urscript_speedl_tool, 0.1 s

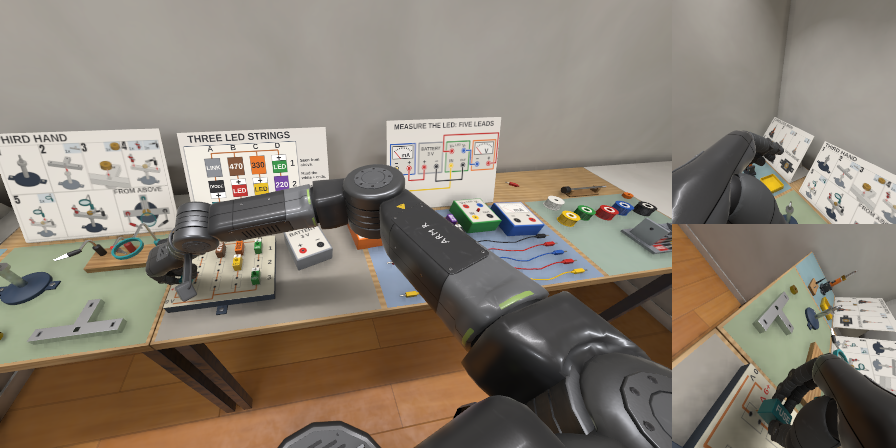R -338 489 331, -5 95 32, -99 0 -16, 13, tips 15 33 124, 24 61 125, 6 60 126, -10 43 56, -22 42 51. L -508 121 130, -13 60 79, 93 35 -11, 96, tips 15 12 123, 21 -106 124, 4 -106 125, -13 -107 122, -28 -104 102. Base. Head -25 40. Camera 561, 2 69 73, 100 -3 0

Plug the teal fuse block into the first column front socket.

speedl(in_tool([0.000, 0.000, 0.000, 0.00, 0.00, 0.00]), a=5) # right
rq_move(255) # right
set_thumb([0.000, 0.000, 0.000]) # right
set_index([0.000, 0.000, 0.000]) # right
set_middle([0.000, 0.000, 0.000]) # right
set_ring([0.000, 0.000, 0.000]) # right
set_little([0.000, 0.000, 0.000]) # right
speedl(in_tool([0.000, 0.000, 0.000, 0.00, 0.00, 0.00]), a=5) # left
rq_move(0) # left
set_thumb([0.000, 0.000, 0.000]) # left
set_index([0.000, 0.000, 0.000]) # left
set_middle([0.000, 0.000, 0.000]) # left
set_ring([0.000, 0.000, 0.000]) # left
set_little([0.000, 0.000, 0.000]) # left
set_base([0.000, 0.000, 0.00])
set_head([0.00, 0.00])
